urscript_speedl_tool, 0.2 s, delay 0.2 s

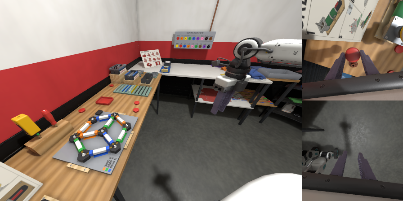R 313 304 366, 0 100 0, 93 0 37, 35. L -602 370 -267, -2 100 0, 96 2 28, 47. Base. Head -26 34. Camera 546, 0 56 83, 100 0 0

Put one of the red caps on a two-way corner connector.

speedl(in_tool([0.000, 0.000, 0.000, 0.00, 0.00, 0.00]), a=5) # right
rq_move(186) # right
speedl(in_tool([0.188, 0.152, -0.008, 0.00, 0.00, 0.00]), a=5) # left
rq_move(180) # left
set_base([0.000, 0.000, 0.00])
set_head([0.00, 0.00])
